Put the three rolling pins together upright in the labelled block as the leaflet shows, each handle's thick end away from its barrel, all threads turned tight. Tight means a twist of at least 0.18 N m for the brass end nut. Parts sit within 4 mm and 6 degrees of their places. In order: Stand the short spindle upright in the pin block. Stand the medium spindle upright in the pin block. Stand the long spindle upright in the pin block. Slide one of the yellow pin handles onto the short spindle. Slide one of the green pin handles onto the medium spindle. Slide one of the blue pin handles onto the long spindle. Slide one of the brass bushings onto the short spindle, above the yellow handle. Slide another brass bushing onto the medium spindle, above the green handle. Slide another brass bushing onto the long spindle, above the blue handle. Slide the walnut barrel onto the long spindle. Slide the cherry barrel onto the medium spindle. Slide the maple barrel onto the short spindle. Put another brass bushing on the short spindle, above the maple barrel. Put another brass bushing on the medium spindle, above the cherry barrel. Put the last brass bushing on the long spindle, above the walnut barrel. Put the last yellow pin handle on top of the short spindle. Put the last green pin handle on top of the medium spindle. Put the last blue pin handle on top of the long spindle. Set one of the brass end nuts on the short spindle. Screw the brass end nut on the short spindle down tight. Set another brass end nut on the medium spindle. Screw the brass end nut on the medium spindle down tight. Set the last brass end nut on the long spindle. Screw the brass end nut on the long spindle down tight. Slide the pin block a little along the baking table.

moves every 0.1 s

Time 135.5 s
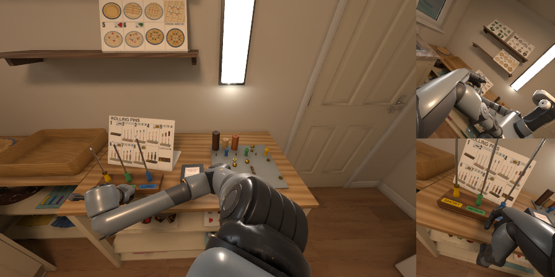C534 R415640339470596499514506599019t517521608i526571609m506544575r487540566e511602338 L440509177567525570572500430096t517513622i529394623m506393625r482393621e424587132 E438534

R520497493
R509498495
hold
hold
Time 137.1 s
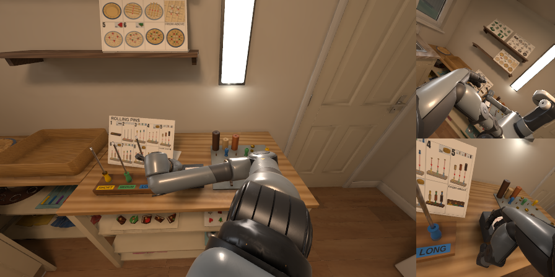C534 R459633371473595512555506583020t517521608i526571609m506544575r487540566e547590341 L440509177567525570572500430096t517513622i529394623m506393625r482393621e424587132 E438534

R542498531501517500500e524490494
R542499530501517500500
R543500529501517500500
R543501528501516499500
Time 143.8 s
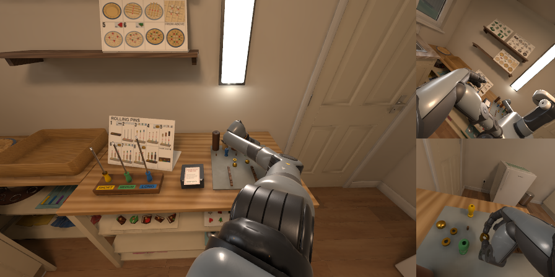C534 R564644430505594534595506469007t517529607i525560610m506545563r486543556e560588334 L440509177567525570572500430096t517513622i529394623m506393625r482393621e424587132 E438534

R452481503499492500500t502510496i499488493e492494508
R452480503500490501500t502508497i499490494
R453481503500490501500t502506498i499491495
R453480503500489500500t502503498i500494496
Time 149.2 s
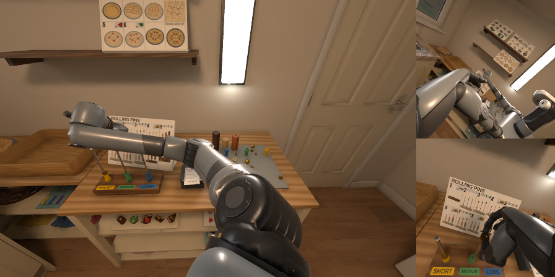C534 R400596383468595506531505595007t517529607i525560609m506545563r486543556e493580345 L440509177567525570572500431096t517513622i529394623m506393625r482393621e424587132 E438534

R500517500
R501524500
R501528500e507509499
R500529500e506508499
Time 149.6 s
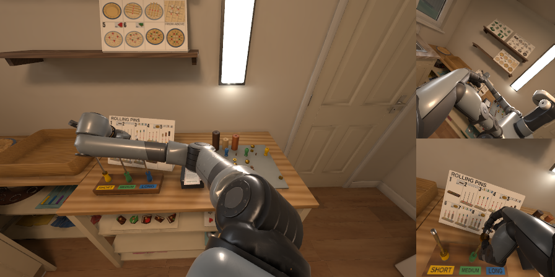C534 R400606382468595505531505595007t517529607i525560609m506545563r486543556e495584344 L440509177567525570572500431096t517513622i529394623m506393625r482393621e424587132 E438534

R500528500
R500529499
R500529499
R500529499
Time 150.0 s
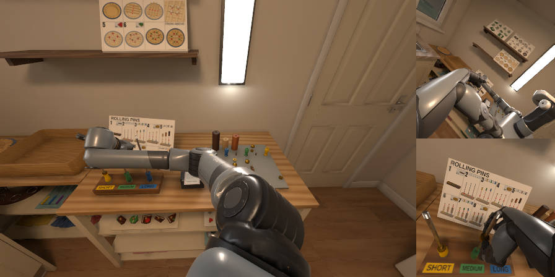C534 R400618382468595505531505595007t517529607i525560609m506545563r486543556e497588343 L440509177567525570572500431096t517513622i529394623m506393625r482393621e424587132 E438534

R501529500
R501529500
R500529499
R500527499e502506497
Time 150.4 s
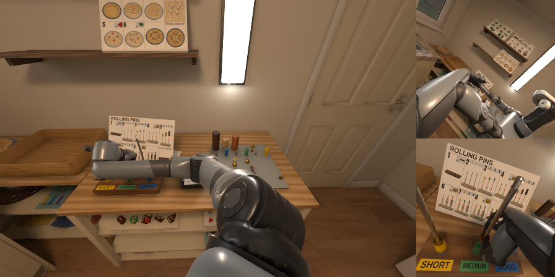C534 R400631382468595505531505595007t517529607i525560609m506545563r486543556e497593340 L440509177567525570572500431096t517513622i529394623m506393625r482393621e424587132 E438534

R500524500
R500518500
R500513500
R501510499
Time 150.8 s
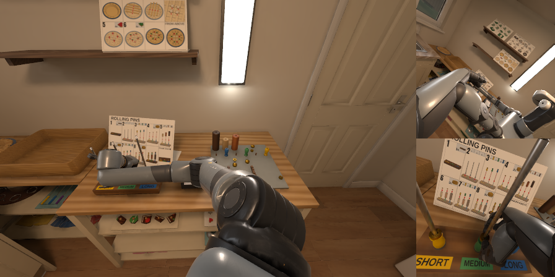C534 R400640382468595506531505595007t517529607i525560609m506545563r486543556e497595339 L440509177567525570572500431096t517513622i529394623m506393625r482393621e424587132 E438534

R501508500
R500505500
hold
Rt502506498i499491494
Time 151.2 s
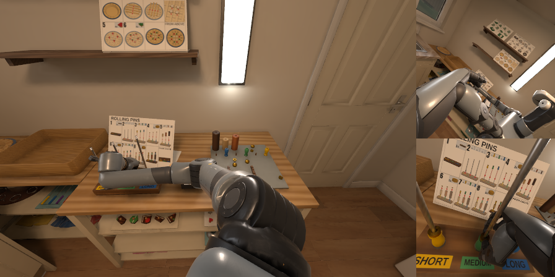C534 R400642382468595506531505595007t517529607i525560609m506545563r486543556e497595339 L440509177567525570572500431096t517513622i529394623m506393625r482393621e424587132 E438534

Rt502507498i499489494
Rt501506498i499491495
R501501500t500502500i500497499
R501500500t500499500i500501500
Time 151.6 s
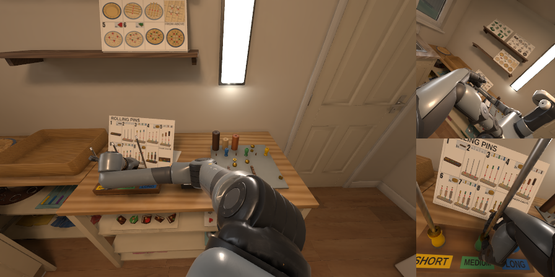C534 R400642382468595506531505595007t517529608i525560609m506545563r486543556e498595339 L440509177567525570572500430096t517513622i529394623m506393625r482393621e424587132 E438534

Ri500502500
R501498500t500498500i500502500
R503491500t500497500i500502500
R505484499t500494501i501507500m500500502r500499502
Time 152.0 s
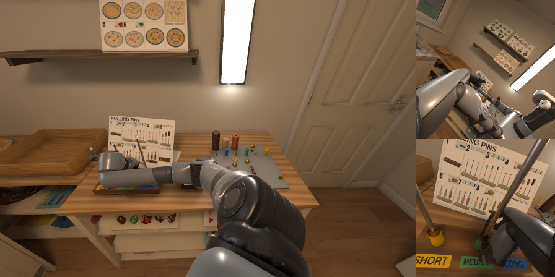C534 R401640382468595506531505595011t517526608i525562609m506545563r486543556e498595339 L440509177567525570572500430096t517513622i529394623m506393625r482393621e424587132 E438534

R505483497t501494500i501509500m500499505r500499505
R505487492t501497500m500500506r500498506
R505492482m500500506r500498506
R508496471m500500506r500499505e509504500
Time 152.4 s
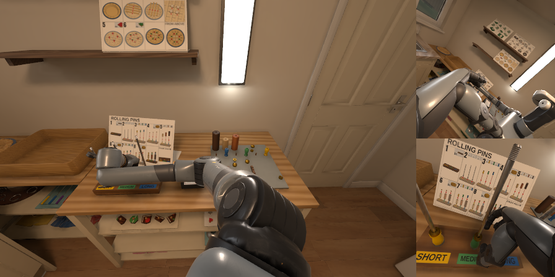C534 R403635378468595506531505595020t517521608i526571609m506545570r487540562e501595340 L440509177567525570572500430096t517513622i529394623m506393625r482393621e424587132 E438534

R516497462m500499505r500500504e516506500
R524497458e522508500
R531497460e526509500
R535496464e529508499
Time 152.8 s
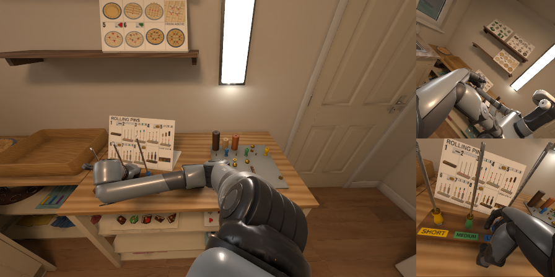C534 R413633361468594506531504595019t517522608i526571609m506544574r487540566e511598340 L440509177567525570572500430096t517513622i529394623m506393625r482393621e424587132 E438534

R535494467e528506499
R532493470e524504499
R520494476
R508494483
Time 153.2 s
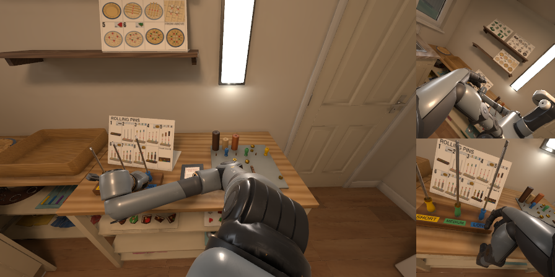C534 R425630348467594506531504595019t517522608i526571609m506544574r487540566e520600340 L440509177567525570572500430096t517513622i529394623m506393625r482393621e424587132 E438534

R501497491
hold
hold
hold
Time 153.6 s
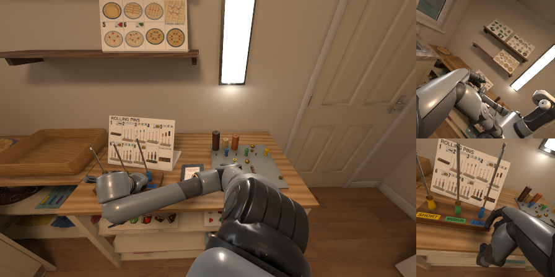C534 R426630345468595506531505595019t517522608i526571609m506544574r487540566e520601339 L440509177567525570572500430096t517513622i529394623m506393625r482393621e424587132 E438534

R509496508500502500500
R518491517500503500500
R527487525500505500500
R533484531500507500500e530486506
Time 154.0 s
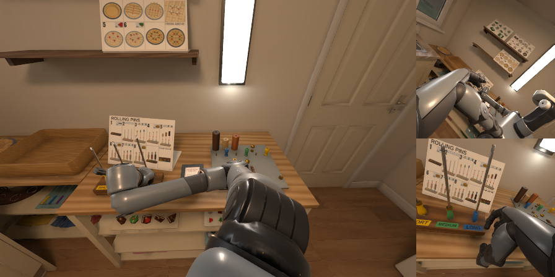C534 R433626352468595507535505593019t517522608i526571609m506544574r487540566e527599340 L440509177567524570572500430096t517513622i529394623m506393625r482393621e424587132 E438534

R536483533500508500500e532483505
R537483534500509500500e531485502
R538483534500510500500e529488499
R538484533500511500500e527489498
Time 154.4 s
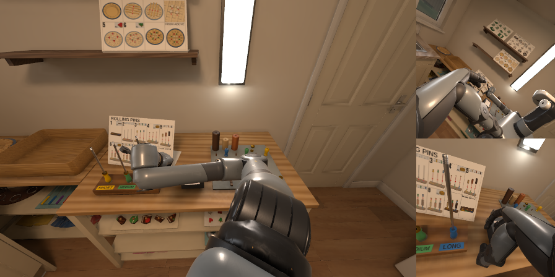C534 R449619367469594511547506588019t517522608i526571609m506544574r487540566e541593341 L440509177567525570572500430096t517513622i529394623m506393625r482393621e424587132 E438534

R539486532500512499500e525489497
R540487532501513499500
R542489531501514499500e525488495
R543491529500514499500e527484495
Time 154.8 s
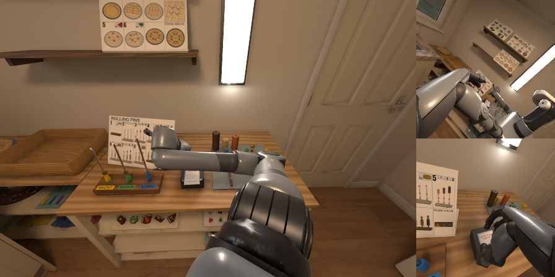C534 R468613381472594517564505577019t517522608i526571609m506544574r487540566e552588339 L440509177567525570572500430096t517513622i529394623m506393625r482393621e424587132 E438534

R544492527500514500500e526481494
R545494526501515500500e524483493
R547497525501516499500e520493490
R547499523500516499500e517502488
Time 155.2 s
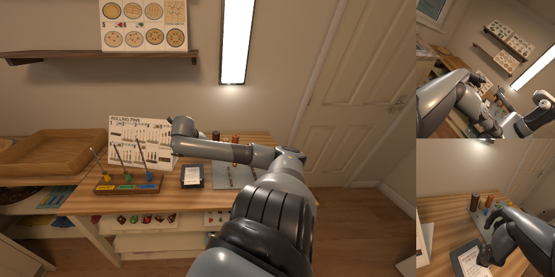C534 R488610393476594523579505561019t517522608i526571609m506544574r487540566e563582335 L440509177567525570572500430096t517513622i529394623m506393625r482393621e424587132 E438534

R548501520500516500500e516505486
R549504518501516499500e514506486
R549506516501516499500e514505486
R550508514500516500500e514505485
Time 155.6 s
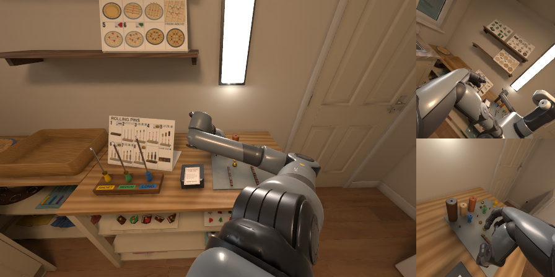C534 R510612401482594528591505540019t517522608i526571609m506544574r487540566e570584329 L440509177567525570572500430096t517513622i529394623m506393625r482393621e424587132 E438534

R550510511500515500500e513506484
R550512509500515499500e512505485
R551515507500516499500e511505485
R550516505501516499500e510505485
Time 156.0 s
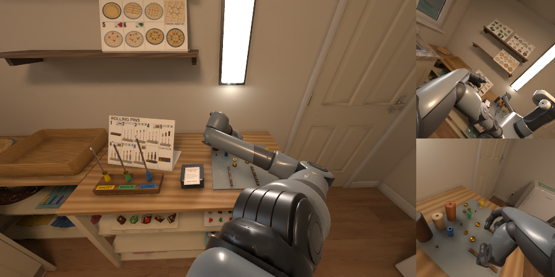C534 R533617405489594531598506518019t517522608i526571609m506544574r487540566e575587322 L440509177567525570572500430096t517513622i529394623m506393625r482393621e424587132 E438534

R549517503501515499500e510506484
R549519500500515500500e509506484
R549520498500514500500e509505484
R548521496500513500500e508505484
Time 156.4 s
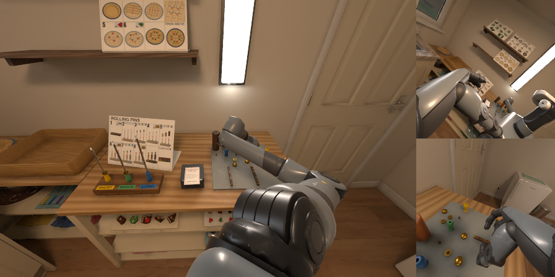C534 R555625406496594533600506496019t517522608i526571609m506544574r487540566e579589315 L440509177567525570572500430096t517513622i529394623m506393625r482393621e424587132 E438534

R547523493500514500500e507506484
R546524491500513499500e506505484
R544525489501513499500e503510483
R544527486501513500500e502512482
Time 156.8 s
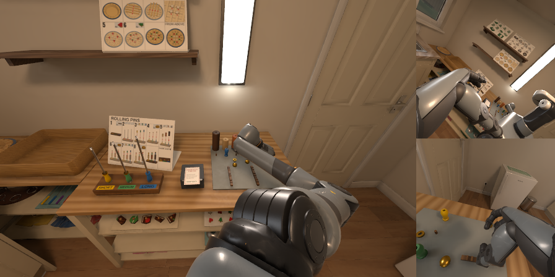C534 R576636402503594533597506475019t517522608i526571609m506544574r487540566e582593308 L440509177567525570572500430096t517513622i529394623m506393625r482393621e424587132 E438534

R541527483500512500500
R539528480500511499500
R534527478500510499500
R530526475500510500500e504505481
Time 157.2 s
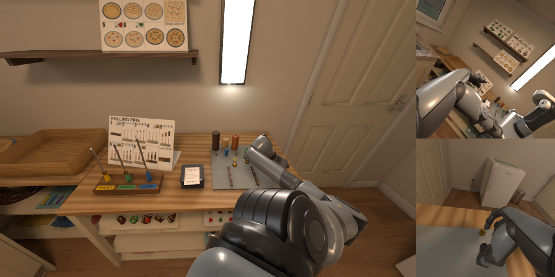C534 R593648393509594532591506459019t517522608i526571609m506544574r487540566e582597299 L440509177567525570572500430096t517513622i529394623m506393625r482393621e424587132 E438534

R520519479500507500500
R512513484500505500500
R505506492
hold
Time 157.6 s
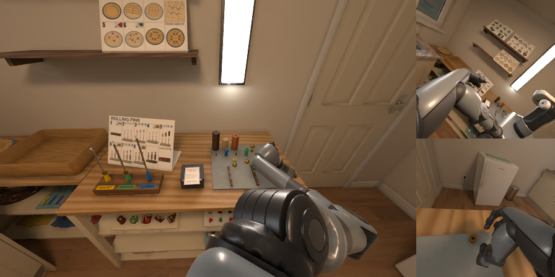C534 R599654386511594532588506452019t517522608i526571609m506544574r487540566e583598294 L440509177567525570572500430096t517513622i529394623m506393625r482393621e424587132 E438534

R500500500
hold
R500501501
R502508504
R504516508
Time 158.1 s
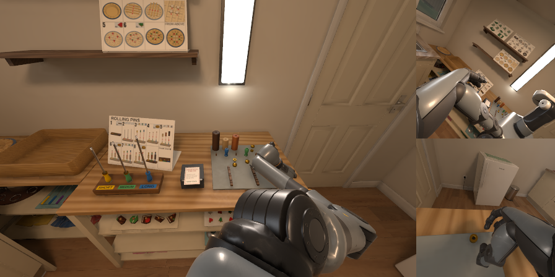C534 R600656387511594532588506452019t517522608i526571609m506544574r487540566e583598295 L440509177567525570572500431096t517513622i529394623m506393625r482393621e424587132 E438534

R504517510
R503515509
R503513507
R503511506
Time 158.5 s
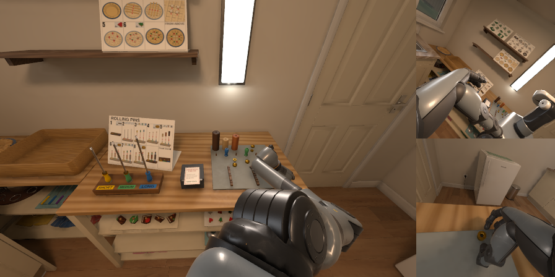C534 R601663391511594531588506452019t517522608i526571609m506544574r487540566e580600299 L440509177567525570572500431096t517513622i529394623m506393625r482393621e424587132 E438534

R502506504
hold
hold
hold
Rt500506500i500495500
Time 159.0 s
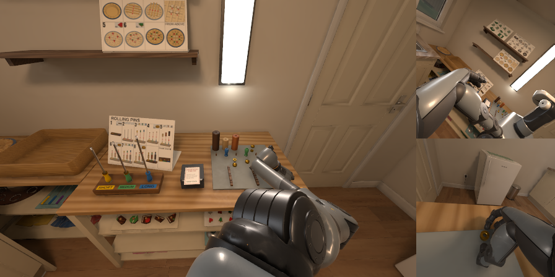C534 R602664392511594532588506452019t517522608i526571609m506544574r487540566e579601300 L440509177567525570572500431096t517513622i529394623m506393625r482393621e424587132 E438534

Rt500511500i499489500
Rt500511500i499488500
Ri500495500
Rt500497499i500497498
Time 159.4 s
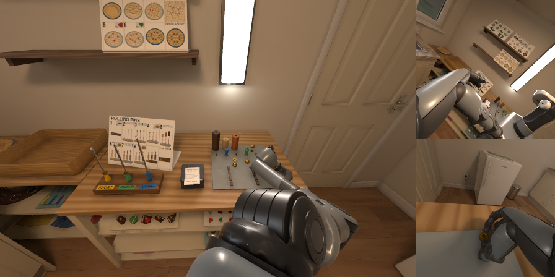C534 R602664392511594532588506452007t517530608i525563610m506544574r487540566e579601300 L440509177567525570572500431096t517513622i529394623m506393625r482393621e424587132 E438534

Rt501505495i499490493m500500498r500500498
Rt502513492i499483489m500500497r500500497
Rt502513495i499488493m500500497
Rt502512496i499488495m500500497r500500497
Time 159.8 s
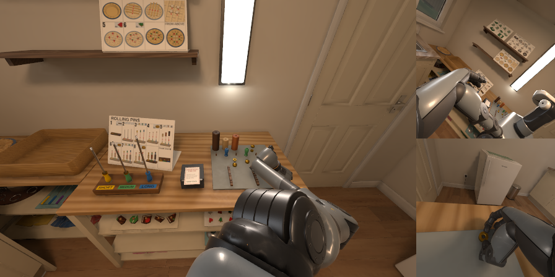C534 R602664392511594532588506452006t516529607i525560608m506544571r487540563e579601300 L440509177567525570572500431096t517513622i529394623m506393625r482393621e424587132 E438534

Rt503514495i499486494m500500497r500500497
Rt503515493i499485492m500500497
Rt504517492i499484491m500500497r500500497
Rt504520490i499482489m500500497
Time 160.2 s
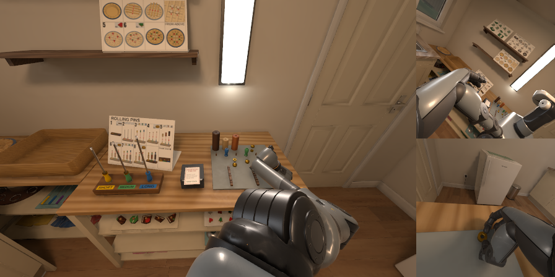C534 R602664392511594532588506452006t517529607i525559609m506544568r487540560e579601300 L440509177567525570572500431096t517513622i529394623m506393625r482393621e424587132 E438534

R500497500t504517492i499483491m500500497r500501497
R499489500t503516492i499484491m500500497e504494500
R493481501500499500500t503514493i499486492r500501498e506492499
R482477500500496500500t503510495i499491495m500501498r500501498
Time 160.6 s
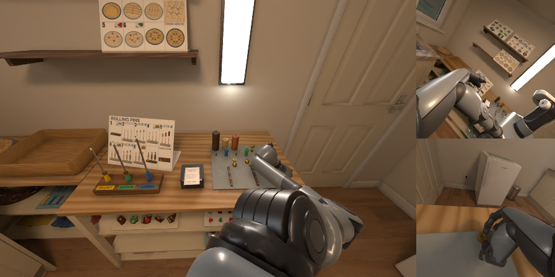C534 R599658392510594532588506454006t516529608i525559609m506544564r487541557e581599300 L440509177567525570572500430096t517513622i529394623m506393625r482393621e424587132 E438534

R469477499499493501500t503505497i500495497m500501498
R459477500499489503500r500501499
R454478500499486504500t502507497i500494497r500501500e504496497
R453479499498485503500e503495500
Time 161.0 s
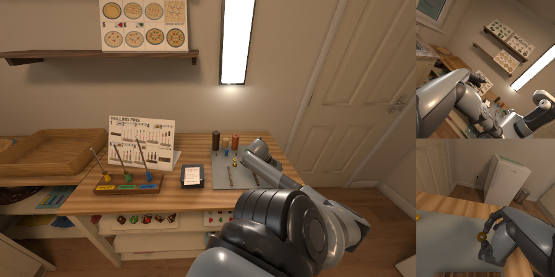C534 R581648392501595532595509470006t517529608i525559609m506545563r486543556e583598298 L440509177567525570572500430096t517513622i529394623m506393625r482393621e424587132 E438534

R453480499498485503500t501509496i499492496m500500501e501497502
R452481499499485504500t502510495i499491495e500499504
R451481499500485504500t502511495i499490495e499499506
R452481499500486503500e497499509
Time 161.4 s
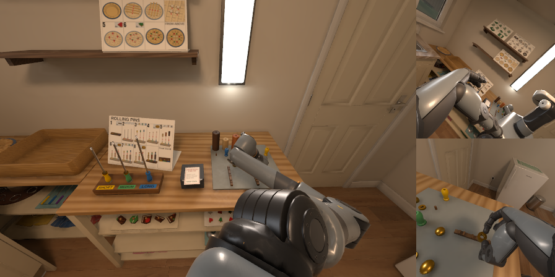C534 R559640391490595530599513492006t517529608i525559609m506545563r486543556e583597299 L440509177567525570572500430096t517513622i529394623m506393625r482393621e424587132 E438534

R451480499500485503500t502509496i499492496e496499511
R451481499499485503500t502510495i499491495e495499513
R451481498500485503500t502507497i499494497e494499515
R452481498501485503500t502506497i500495498e493499516
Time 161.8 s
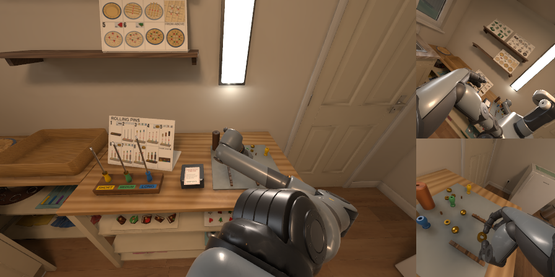C534 R537631390480594527598517514006t517529608i525559609m506545563r486543556e581596305 L440509177567525570572500431096t517513622i529394623m506393625r482393621e424587132 E438534

R452481498501485503500t502505497i500496498e491499518
R452481497501486502500e489498520
R452481497501486501500r500500501e487497522
R452481497501485501500t501505498e486496523
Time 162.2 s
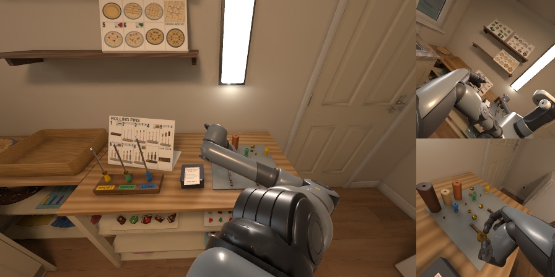C534 R516623389473593523592518535006t517529608i525559609m506545563r486543557e576596314 L440509177567525570572500431096t517513622i529394623m506393625r482393621e424587132 E438534

R451480497501485501500e484495525
R452479497502486501500t501506497i499494497e483494526
R452479496502486501500t501505498i499495498e485484528
R451479495502485500500r500500499e486473531
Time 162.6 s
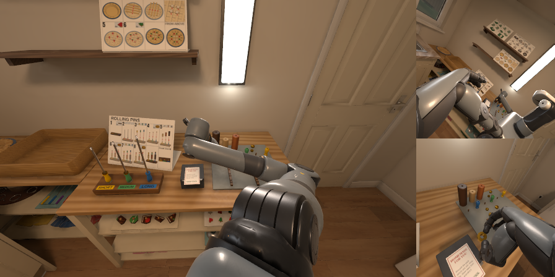C534 R494614387468593519582517555006t517529608i525559609m506545563r486543557e569591326 L440509177567525570572500431096t517513622i529394623m506393625r482393621e424587132 E438534

R452479495502486499500t502506497i500494497e485464532
R453478495502486499500t502508497i500493497e480467530
R453478495502487499500t502509496i499492496e478467527
R452477494502487499500t502510496i499491496e474461526
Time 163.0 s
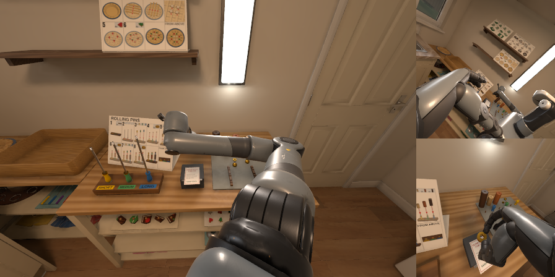C534 R472604385466593516569513571006t517529608i525559609m506545563r486543556e560576339 L440509177567525570572500431096t517513622i529394623m506393625r482393621e424587132 E438534

R452477494502487499500t502511495i499491495e470462523
R453477494502488499500i499490495e467472519
R453475494502489498500t502510495i499491495e462483517
R453475494501489498500e457496515
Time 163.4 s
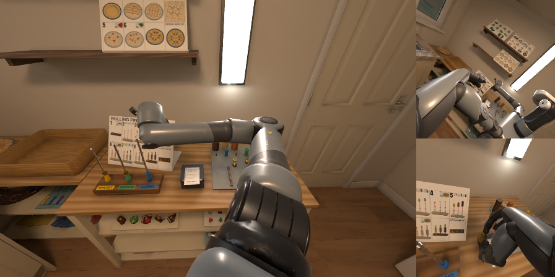C534 R452594382468594513556508582006t517529608i525559609m506545563r486543556e545563349 L440509177567525570572500431096t517513622i529394623m506393625r482393621e424587132 E438534

R453477493501490499500t502509496e457500512
R455478492501492499500e459498509
R463480493501494500500e466493506
R474486495500497500500e476494503
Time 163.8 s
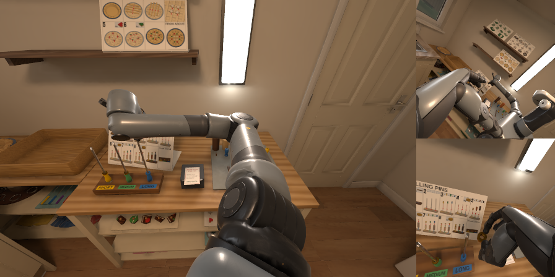C534 R435585379469594511547506588006t517529608i525559609m506545563r486543556e527562353 L440509177567525570572500431096t517513622i529394623m506393625r482393621e424587132 E438534

R485492497e483496502
R494497499t502508496i499493496e493498501
Rt502505498i500495498e499501500
Ri500496498r500500501
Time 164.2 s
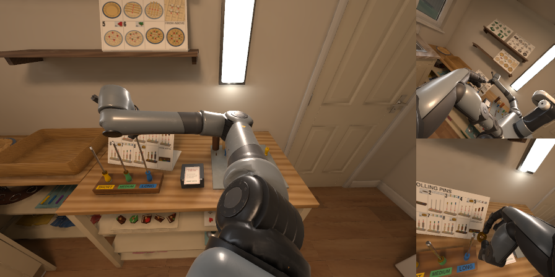C534 R432583379469594510547506588006t517529608i525559609m506545563r486543556e523561353 L440509177567525570572500430096t517513622i529394623m506393625r482393621e424586132 E438534

Rm500500501
hold
R497500503500500502500
R493501507500500504500
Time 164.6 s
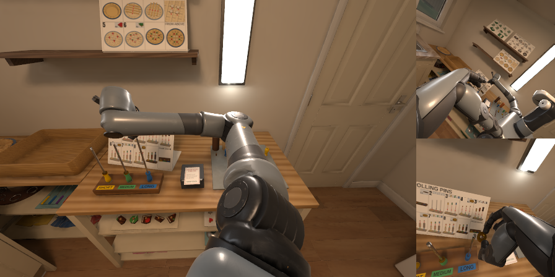C534 R431584380467594510547507588007t517529608i525559609m506545564r486543557e523561353 L440509177567525570572500431096t517513622i529394623m506393625r482393621e424587132 E438534

R492502509500500504500
R493503508500500503500
R495504505500500503500
R498505502
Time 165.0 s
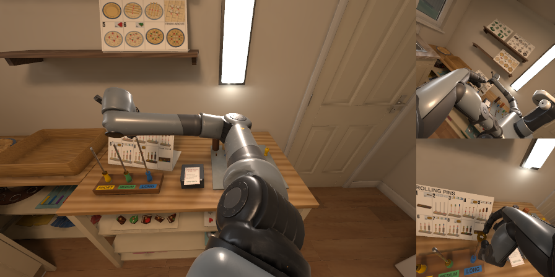C534 R428585383462592510547509588007t517529608i525559609m506545564r486543557e522562353 L440509177567525570572500431096t517513622i529394623m506393625r482393621e424587132 E438534

R500505500
R500505500
R500505500
R500505500
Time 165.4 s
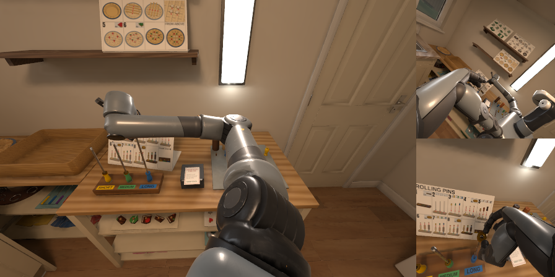C534 R428588383462592510547509588007t517529608i525559609m506545564r486543557e523563353 L440509177567525570572500431096t517513622i529394623m506393625r482393621e424587132 E438534

R500504500
hold
hold
hold
R500509499
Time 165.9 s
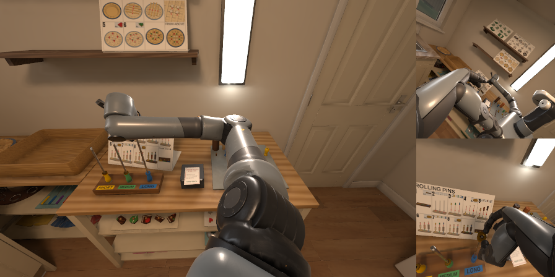C534 R428588383462592510547509588007t517529608i525559609m506545564r486543557e523564353 L440509177567525570572500431096t517513622i529394623m506393625r482393621e424587132 E438534

R500519499
R500525500
R501527500
R501529500
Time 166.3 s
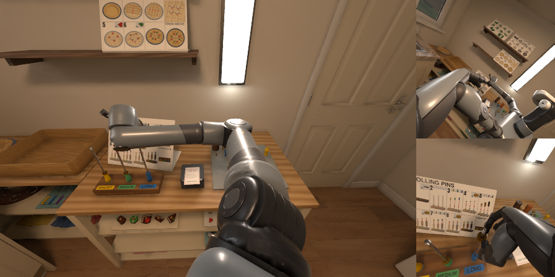C534 R428598383462592510547509588007t517529608i525559609m506545564r486543557e524567353 L440509177567525570572500431096t517513622i529394623m506393625r482393621e424587132 E438534

R500529500
R500530500e501506499
R500529499e500506499
R500528499
